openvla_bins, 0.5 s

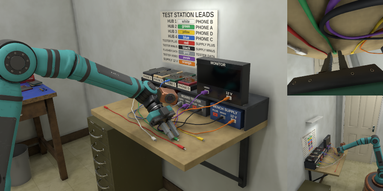R 121 160 1095, 51 77 -38, 79 -25 56, 19. Camera 535, -7 -94 -33

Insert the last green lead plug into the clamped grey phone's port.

128 128 128 128 128 128 0
